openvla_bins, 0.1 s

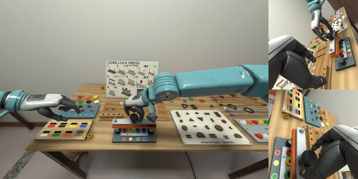R -2 126 419, 1 82 57, -84 -31 45, 31, tips 15 15 124, 15 78 125, 6 43 74. L -255 102 361, 34 67 66, -84 53 -10, 25, tips 15 -19 125, 16 -74 126, 6 -44 74. Base. Head 0 35. Camera 496, 0 -81 -58

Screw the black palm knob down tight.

127 127 127 127 104 110 83 128 128 128 128 128 128 128 128 128 128 128 128 128 128 128 66 128 128 128 128 128 128 128 128 128 128 128 128 128 128
